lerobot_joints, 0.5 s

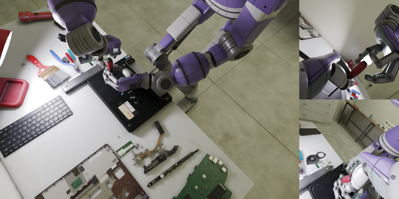R joints 116 23 -104 90 104 -95 -135, 421 -88 162, 3 3 -100, -92 -38 -3, 42, tips 15 18 125, 24 75 125, 6 75 125, -10 40 66. L joints 22 -2 -19 83 127 -30 -51, 428 -89 106, 21 -98 -2, -98 -21 -5, 6, tips 16 -30 124, 20 -47 123, 4 -54 125, -9 -34 100. Torso joints 230. Base. Camera 655 340 788, -35 -30 -89, -76 65 8
{"right_j1.pos": 115.6, "right_j2.pos": 22.6, "right_j3.pos": -103.9, "right_j4.pos": 90.4, "right_j5.pos": 103.9, "right_j6.pos": -95.5, "right_j7.pos": -134.6, "right_grip.pos": 44, "right_thumb_x.pos": 14.9, "right_thumb_y.pos": 18.3, "right_thumb_z.pos": 124.7, "right_index_x.pos": 23.9, "right_index_y.pos": 75.2, "right_index_z.pos": 125.3, "right_middle_x.pos": 6.2, "right_middle_y.pos": 75.2, "right_middle_z.pos": 125.1, "right_ring_x.pos": -9.9, "right_ring_y.pos": 40.2, "right_ring_z.pos": 65.8, "left_j1.pos": 22.4, "left_j2.pos": -2.0, "left_j3.pos": -18.7, "left_j4.pos": 83.1, "left_j5.pos": 127.5, "left_j6.pos": -29.8, "left_j7.pos": -51.3, "left_grip.pos": 6, "left_thumb_x.pos": 15.8, "left_thumb_y.pos": -29.6, "left_thumb_z.pos": 124.5, "left_index_x.pos": 19.9, "left_index_y.pos": -47.3, "left_index_z.pos": 123.2, "left_middle_x.pos": 3.8, "left_middle_y.pos": -54.2, "left_middle_z.pos": 125.0, "left_ring_x.pos": -8.9, "left_ring_y.pos": -33.9, "left_ring_z.pos": 99.7, "t1.pos": 230.3, "forward.pos": 0.0, "left.pos": 0.0, "turn_left.pos": 0.0}

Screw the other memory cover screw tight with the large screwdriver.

{"right_j1.pos": 115.4, "right_j2.pos": 23.9, "right_j3.pos": -104.1, "right_j4.pos": 93.1, "right_j5.pos": 103.6, "right_j6.pos": -94.9, "right_j7.pos": -133.2, "right_grip.pos": 43, "right_thumb_x.pos": 14.6, "right_thumb_y.pos": 19.0, "right_thumb_z.pos": 124.3, "right_index_x.pos": 23.4, "right_index_y.pos": 74.4, "right_index_z.pos": 124.9, "right_middle_x.pos": 6.3, "right_middle_y.pos": 75.0, "right_middle_z.pos": 125.0, "right_ring_x.pos": -9.9, "right_ring_y.pos": 40.7, "right_ring_z.pos": 65.1, "left_j1.pos": 21.6, "left_j2.pos": -0.7, "left_j3.pos": -21.1, "left_j4.pos": 83.9, "left_j5.pos": 131.7, "left_j6.pos": -28.3, "left_j7.pos": -54.7, "left_grip.pos": 5, "left_thumb_x.pos": 15.8, "left_thumb_y.pos": -30.6, "left_thumb_z.pos": 124.5, "left_index_x.pos": 19.8, "left_index_y.pos": -46.6, "left_index_z.pos": 123.0, "left_middle_x.pos": 3.7, "left_middle_y.pos": -53.6, "left_middle_z.pos": 124.2, "left_ring_x.pos": -9.5, "left_ring_y.pos": -34.8, "left_ring_z.pos": 98.9, "t1.pos": 230.1, "forward.pos": 0.0, "left.pos": 0.2, "turn_left.pos": 0.0}
